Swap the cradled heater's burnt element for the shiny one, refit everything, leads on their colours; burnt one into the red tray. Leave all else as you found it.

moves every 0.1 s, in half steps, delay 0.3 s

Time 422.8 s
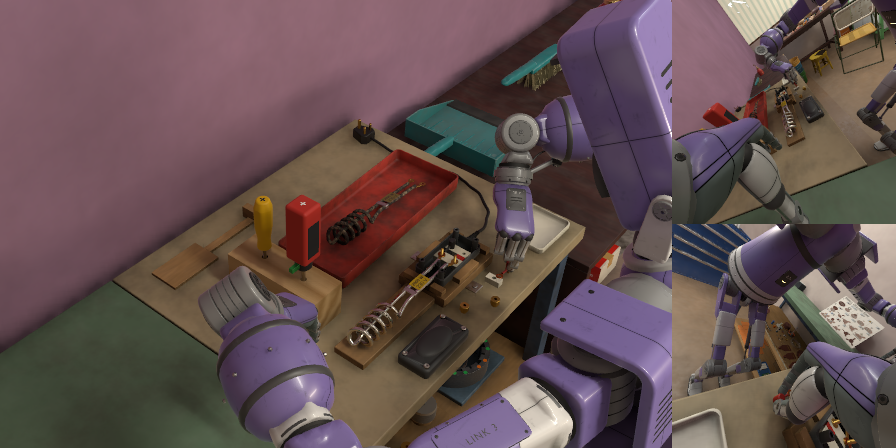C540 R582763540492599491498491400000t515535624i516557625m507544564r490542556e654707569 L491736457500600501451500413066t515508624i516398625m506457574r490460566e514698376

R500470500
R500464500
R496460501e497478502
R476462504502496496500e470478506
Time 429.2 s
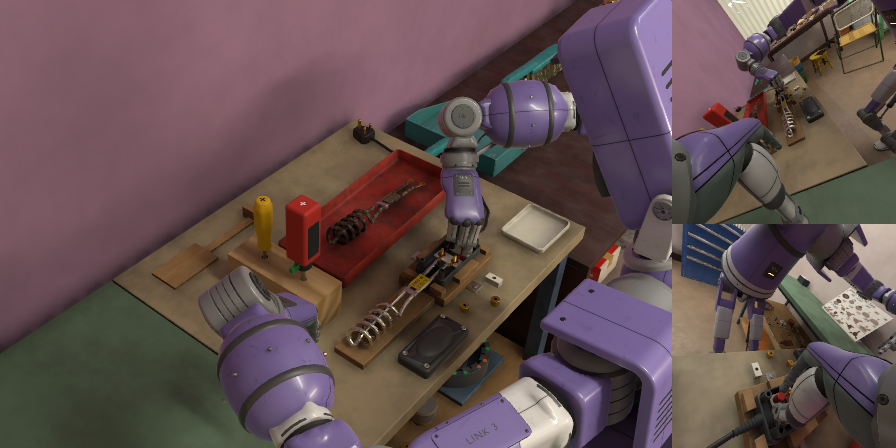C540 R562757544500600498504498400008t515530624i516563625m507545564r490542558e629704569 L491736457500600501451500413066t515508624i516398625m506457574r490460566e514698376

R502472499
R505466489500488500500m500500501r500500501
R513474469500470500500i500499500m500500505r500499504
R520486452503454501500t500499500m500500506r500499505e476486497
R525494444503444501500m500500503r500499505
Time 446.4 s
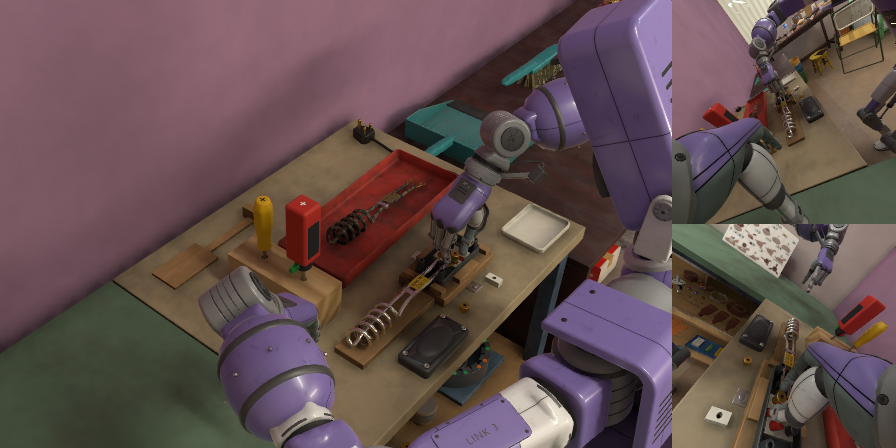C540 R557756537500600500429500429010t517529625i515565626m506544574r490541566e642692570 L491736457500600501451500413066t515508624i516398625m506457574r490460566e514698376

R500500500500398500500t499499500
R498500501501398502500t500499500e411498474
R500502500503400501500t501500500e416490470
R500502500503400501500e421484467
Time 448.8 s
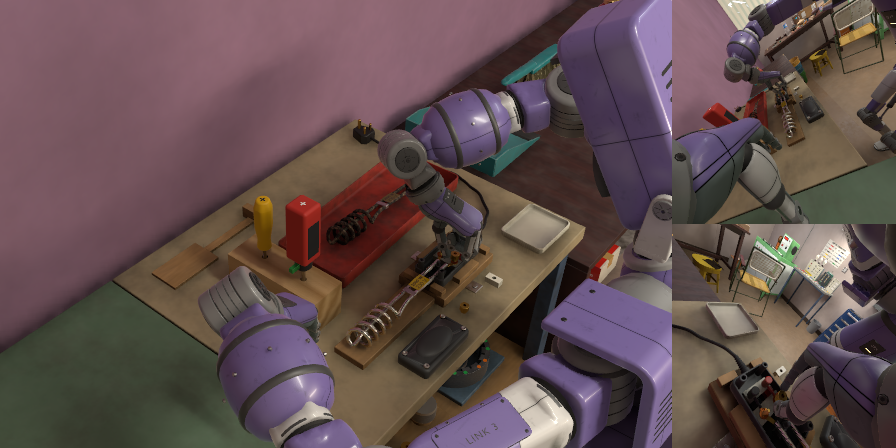C540 R557756538500600500593500464004t515535624i515565625m506544572r490541564e599689556 L491736457500600501451500413066t515508624i516398625m506457574r490460566e514698376

R500500500497612499500i501493498m500500497r500500497e587496535
R500500500497614499500t502509497i501493498m500500497r500501497
R500500500498614501500e599486527
R500500500500612500500t503510497m500500497r500501497
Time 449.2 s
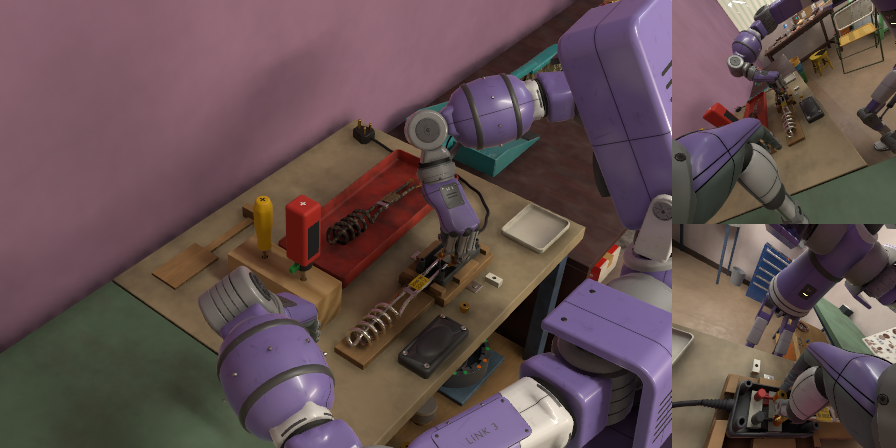C540 R557756538500600501537501407001t514536624i516562624m507544569r490541561e612690563 L491736457500600501451500413066t515508624i516398625m506457574r490460566e514698376

R500498500500612500500e588472507
R499500498498600501500
R497500499498584501500t502509497m500501498r500501499e538446491
R496500498498576501500
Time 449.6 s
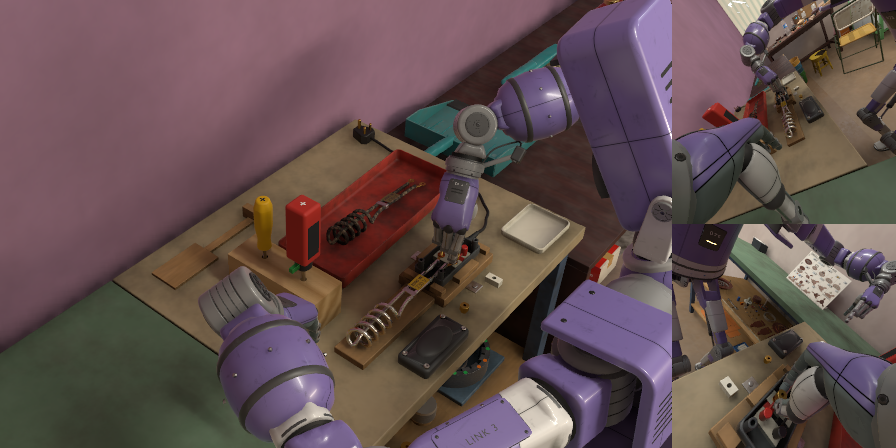C540 R557756538501600501455501411001t514537623i516562624m507544565r490542557e632687569 L491736457500600501451500413066t515508624i516398625m506457574r490460566e514699376

R496500498500564500500
R497500499500548500500
R497500499500538500500e475442474
R499500498500536500500e494482492
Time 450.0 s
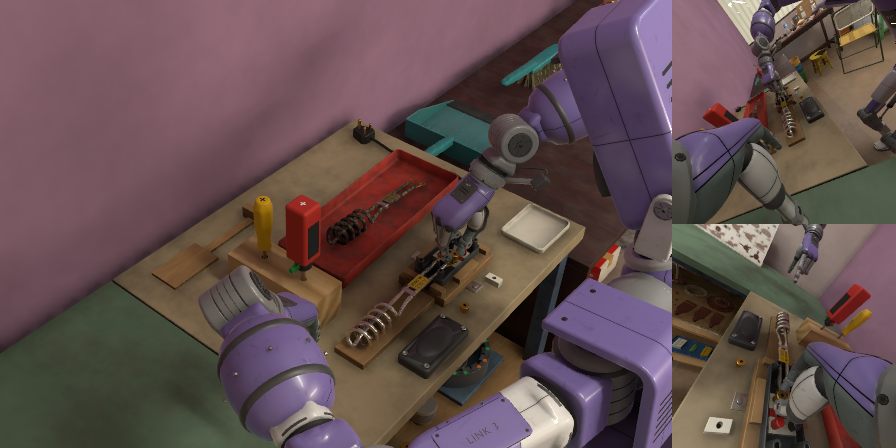C540 R557756538500600500411500454002t514536624i516561624m507545563r490543556e641676567 L491736457500600501451500413066t515508624i516398625m506457574r490460566e514698376

R499500498500536500500
R497500499500536500500t504511497e521546520
R496500501500530500500
R496500501501516502500
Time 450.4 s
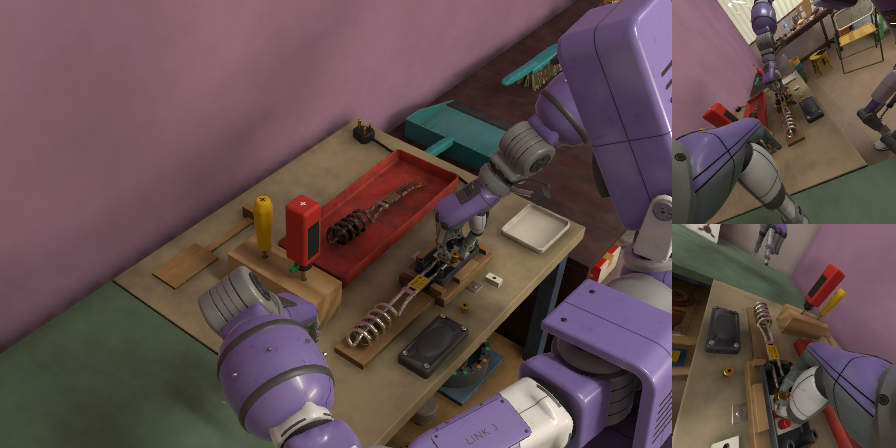C540 R557756538500600500402500481002t513536624i516561624m507545563r490543556e638664562 L491736457500600501451500413066t515508624i516398625m506457574r490460566e514698376

R496500501501506502500
hold
Rt505511497i501495499
R500500500
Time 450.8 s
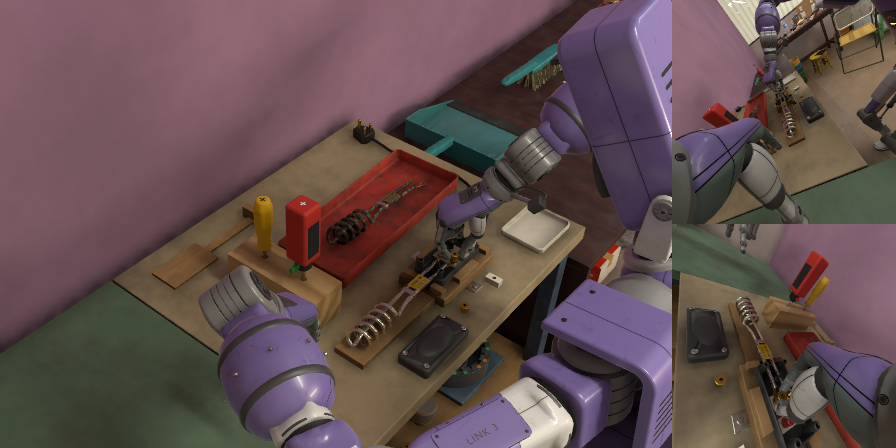C540 R557756537499600500400499497002t513536624i516561624m507545563r490543556e641671565 L491736457500600501451500413066t515508624i516398625m506457574r490460566e514698376

hold
Ri501494498
hold
R497500499500496500500t503507498i500496499
R496502501501482497500t501502500i500499500e494496499
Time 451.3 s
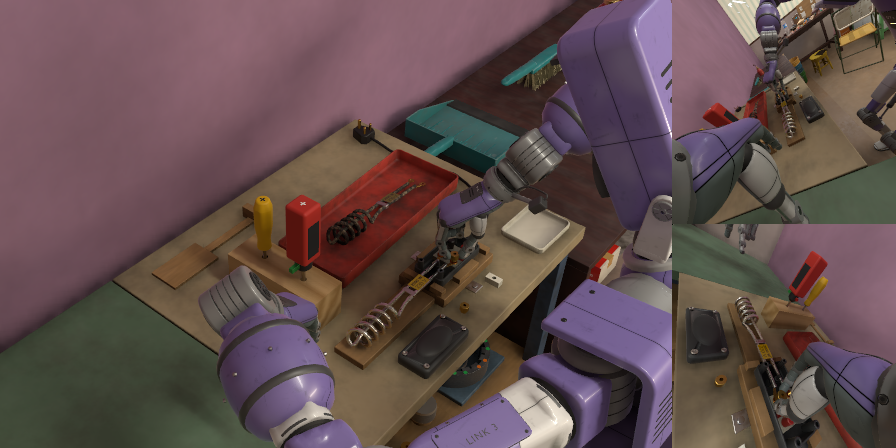C540 R557756538499600500400499498002t514536624i516562625m507545563r490543556e642672566 L491736457500600501451500413066t515508624i516398625m506457574r490460566e514698376

R494502502501466497500t500499500i500501500e494494499
R494500502500458500500t500498500i500502500e499506503
R495500503501454502500i500502500e508534512
R497500502501452502500i500501500e515560519
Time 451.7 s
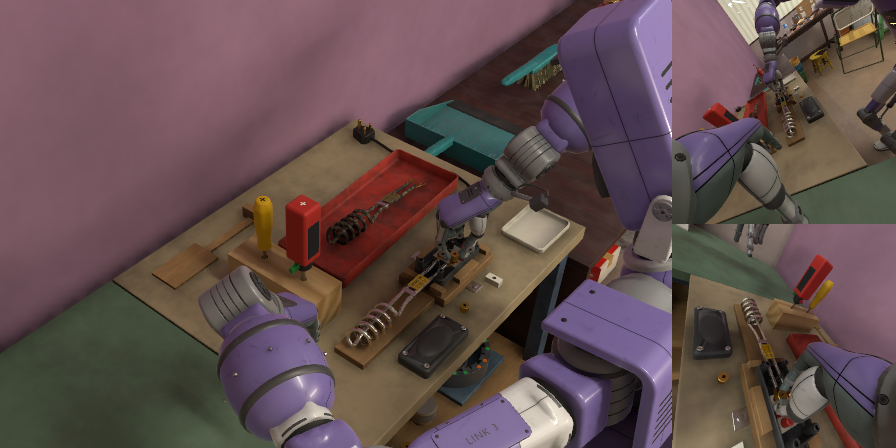C540 R557756537500600500401500489003t514536624i516562625m507545563r490543556e642671565 L491736457500600501451500413066t515508624i516398625m506457574r490460566e514698376

R499502503500448500500i500499500
R501500502500436500500i500498500
R500500500500424500500
R499500498500414500500t500499500m500500501r500500501e455540505
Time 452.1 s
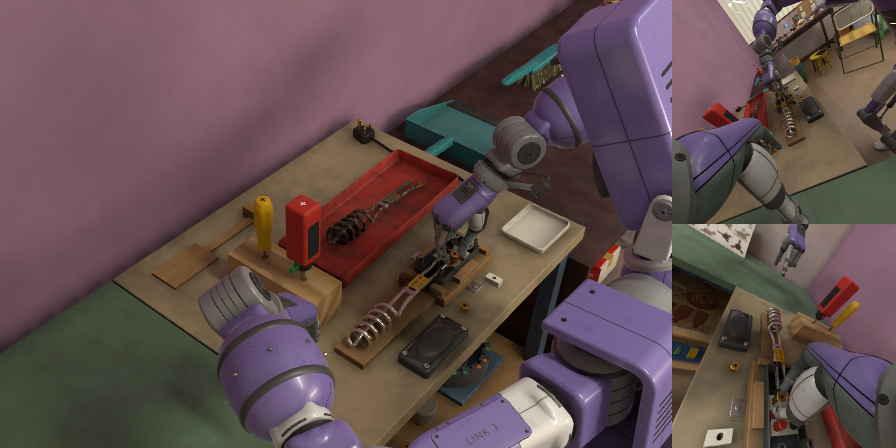C540 R557756538500600500410500456007t514532624i516564625m507545563r490543556e643677567 L491736457500600501451500413066t515508624i516398625m506457574r490460566e514698376

R499500498500406500500
R500500500501402502500e425524493
R500502500500400500500
R500502500500400500500e410508479
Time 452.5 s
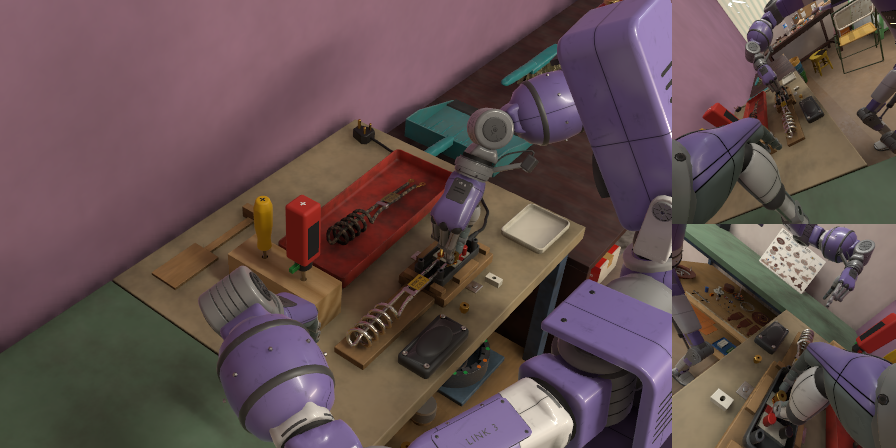C540 R557756538500600500450500413006t514533624i516563625m507545563r490543556e638689569 L491736457500600501451500413066t515508624i516398625m506457574r490460566e514698376

R500502500500398500500
R500500500503398501500t500498500m500500502r500499502e416502470
R500502500503398501500e424498467
R501502502503400501500r500499501
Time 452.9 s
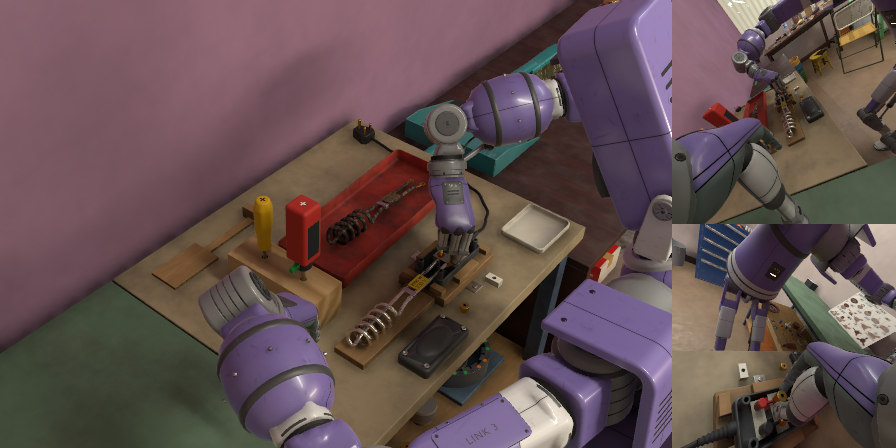C540 R557756538499600499521500402006t514532624i516562625m507545564r490543557e621693567 L491736457500600500451500413066t515508624i516398625m506457574r490460566e514698376

R501502502502400499500e447492469
R501502502502398499500
R498502501503400501500t500499500m500499500e465470473
R500502500501426502500e476462480
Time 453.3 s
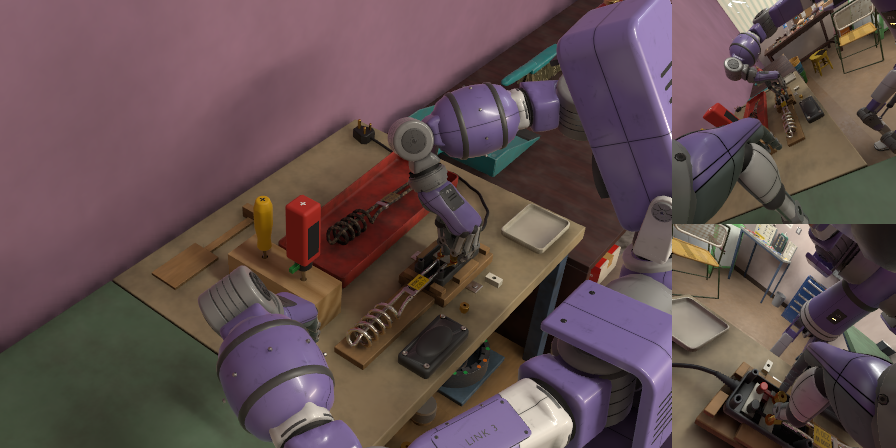C540 R557756538499600499582500443007t514531624i516562625m507545565r490542558e605693560 L491736457500600501451500413066t515508624i516398625m506457574r490460566e514699376

R500500500500466500500
hold
Ri500501500m500500502r500500501
Rt501500501i499502501m500500505r500499505
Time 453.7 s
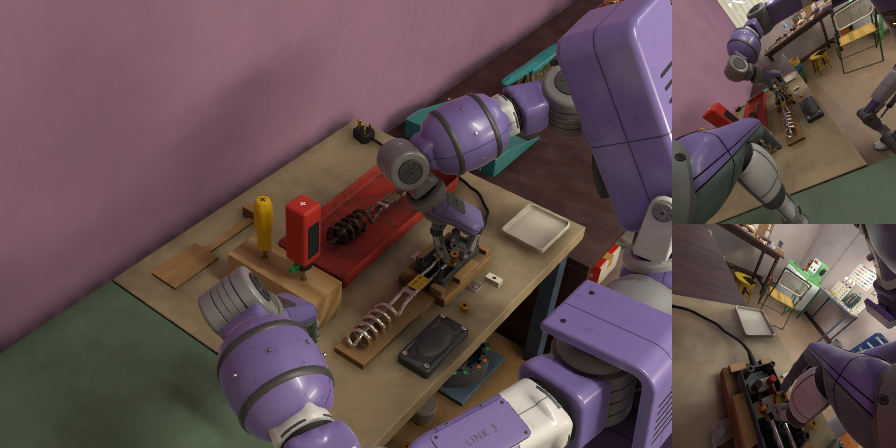C540 R557756538500600500600500501008t514530624i516562625m507544565r490542558e598688554 L491736457500600501451500413066t515508624i516398625m506457574r490460566e514699376

R500500500501502502500t501504501i500498501m499500509r500499508
R500500500500506500500t501505500
R499500498500510500500t500507500i500495500
R499500498500512500500t500506500i500500499m500500501r500500501
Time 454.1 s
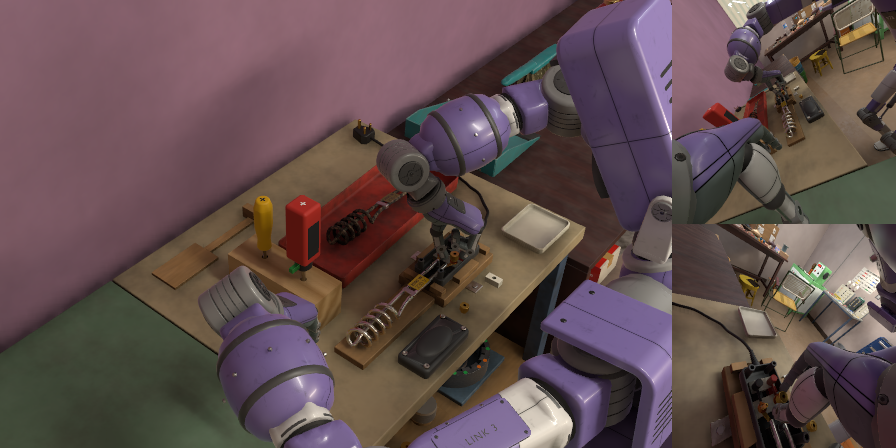C540 R557756538500600500600500502008t514530624i515563625m507543569r490541561e597688554 L491736457500600501451500413066t515508624i516398625m506457574r490460566e514699376

R500500500500520500500t500503499i500495499
R500500500500532500500t501507497i501491497m500500498r500500498
R502500499500556500500t502509496i502487496m500500497r500500497e515506511
R501500497500586500500t502508497i502490497m500500497
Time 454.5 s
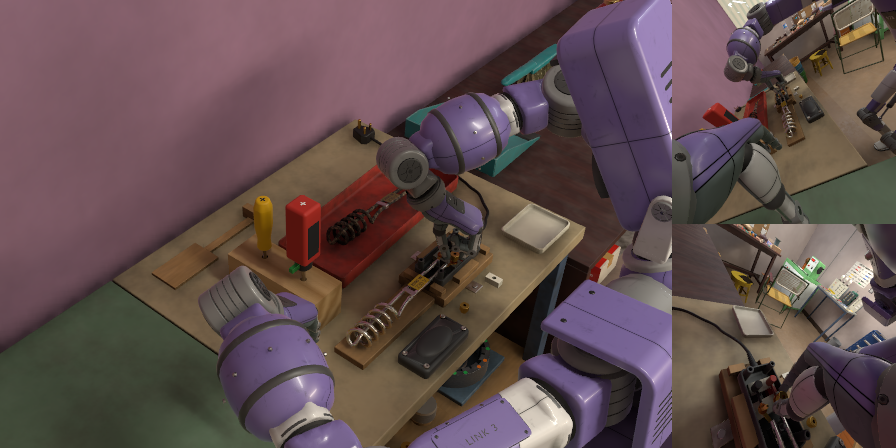C540 R556756538500600500600500494003t515535625i515562626m506544574r490541566e598688554 L491736457500600501451500413066t515508624i516398625m506457574r490460566e514699376

R500500500500606500500t501508498m500500497r500500497e548510530
R500500500497610499500t500505499i500495499m500500497r500500497e560504534
R499500498498610501500m500500497
R497500499500612500500t502508498m500500497r500501497e584494534
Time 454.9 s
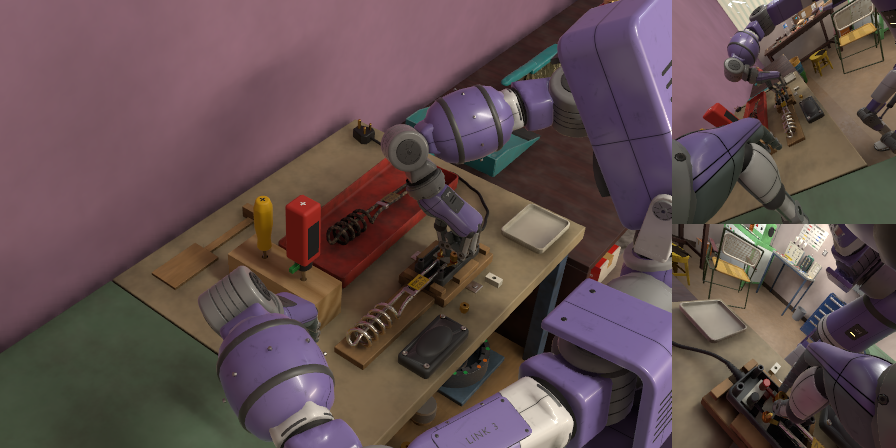C540 R557756538500600501584501446002t515534624i516559625m506544572r490541563e601690557 L491736457500600501451500413066t515508624i516398625m506457574r490460566e514698376

R498502501500610500500t502509497i501493498m500500497
R498502501500612500500t501510497m500500497r500501497e596486526
R498500501498610501500t501510497i502490497m500500497
R498500501498614501500t500511496i501489496m500500497r500501498e588470507
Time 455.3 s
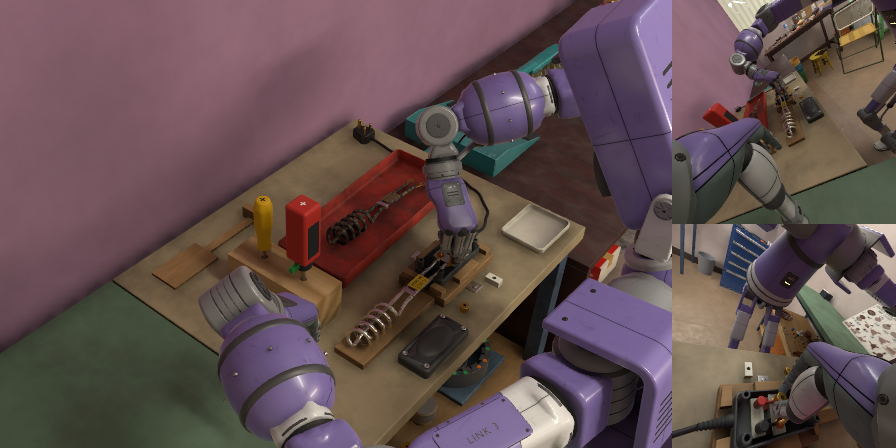C540 R557756538500600501516501401003t515534625i516560626m506544568r490541560e616690565 L491736457500600501451500413066t515508624i516398625m506457574r490460566e514698376

R498500501498600501500t500512496r500501498
R497500499500586500500i501489496m500501498e539442490
R497500499500576500500
R497500499499564503500e483406468
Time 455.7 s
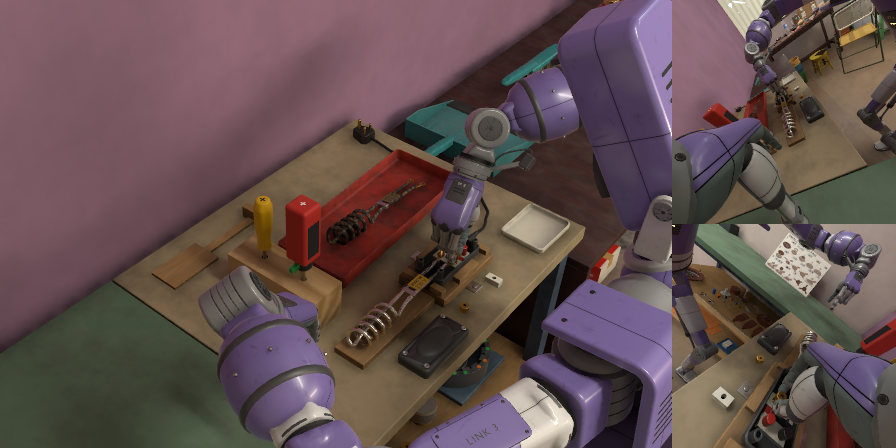C540 R557756538500600501439501421002t515535624i516560626m506544564r490542557e636685569 L491736457500600501451500413066t515508624i516398625m506457574r490460566e514698376

R498500501498550501500e473418468
R498500501499540498500e481456479
R499502498499536498500t501509498i501493498e501494497
R500500500500536500500t501507498i501494498r500500501
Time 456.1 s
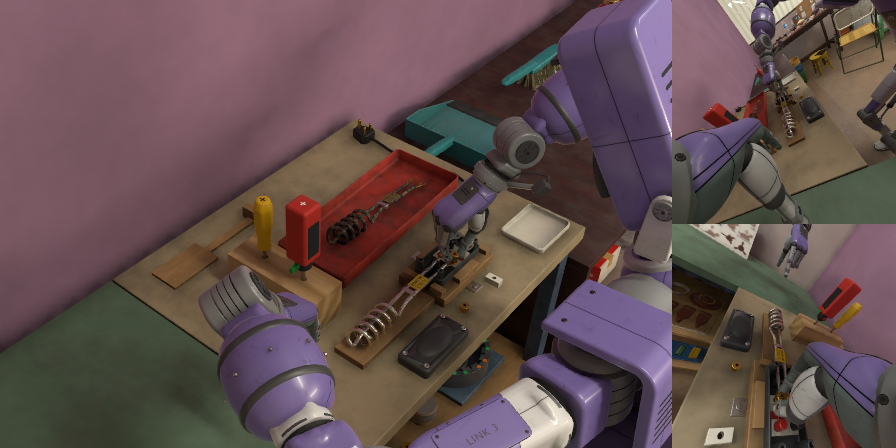C540 R557756537499600500407500462003t515534624i516559625m506545563r490543556e639670565 L491736457500600501451500413066t515508624i516398625m506457574r490460566e514698376

R498500501500538500500t502509498i501493498m500500501e525548522
R497500502500532500500t503508498i501493498
Rt504507498i501495498
R498500501501504502500t504506499i500496499r500500501
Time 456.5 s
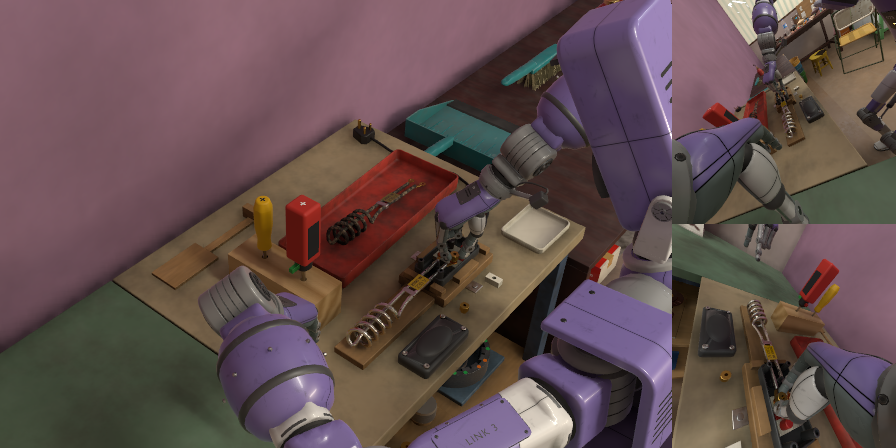C540 R557756537500600500401500488003t513534624i516559625m506545563r490543556e639666563 L491736457500600501451500413066t515508624i516398625m506457574r490460566e514699376

Rt504507498m500499502r500499501
Rt504508498i500495499
Rt504510497i501493498m500500501
R500500500500494500500t502505499i500496499e504506502
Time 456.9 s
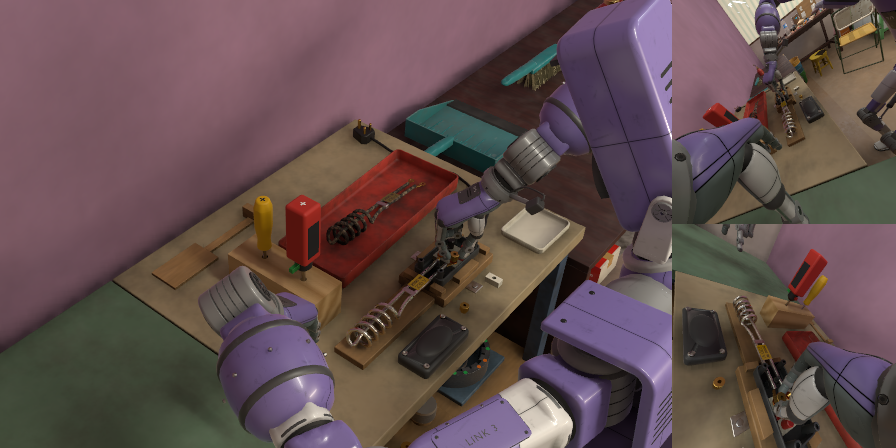C540 R557756537500600500400500499004t513533624i516559625m506545564r490543557e641672566 L491736457500600501451500413066t515508624i516398625m506457574r490460566e514699376

R500502500499480498500t500501500i500499500m500501499r500501500e504506502
R500502500499464498500t500499500i500501500m500500499
R498502501500454500500t500498500i500502500e500498500
R498500501501452502500t500497500i500502500e510530510
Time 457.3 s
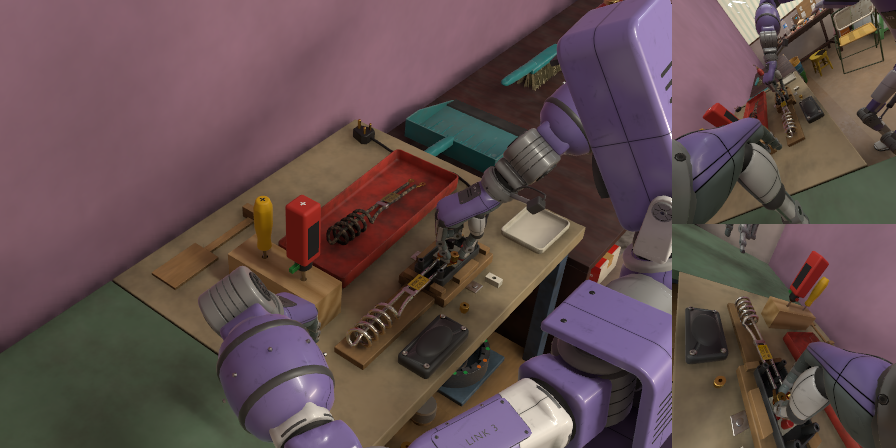C540 R557756537500600500400500495003t513534624i516559625m506545565r490542558e641672566 L491736457500600501451500413066t515508624i516398625m506457574r490460566e514699376

R498500501501452502500t500497500i500503500e515560519
R501500502500444500500t500497500e512584521
R501500502500428500500e498590518
R503500501500414500500t500499500
